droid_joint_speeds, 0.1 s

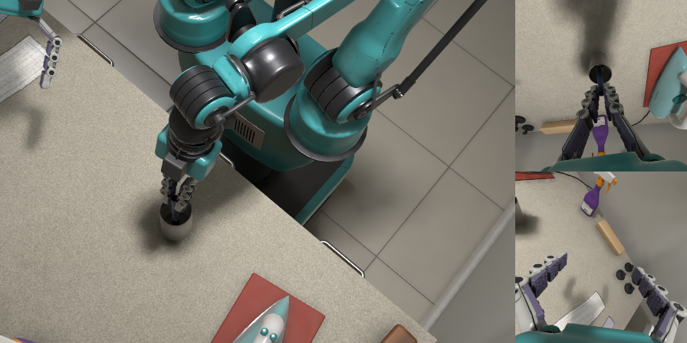R joints 21 -26 95 41 59 94, 459 -192 1094, 69 33 -64, 65 -68 34, 116. L joints -15 -19 100 -6 76 25, 396 109 1003, 25 4 -97, -17 99 -1, 10. Torso joints 24. Camera 649 363 2080, -32 -16 -93, -65 76 10

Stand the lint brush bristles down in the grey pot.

[0.00, 0.00, 0.00, 0.00, 0.00, 0.00, 0.00, 0.00, 0.01, 0.04, 0.00, 0.00, 0.00, 1.00, 0.000]
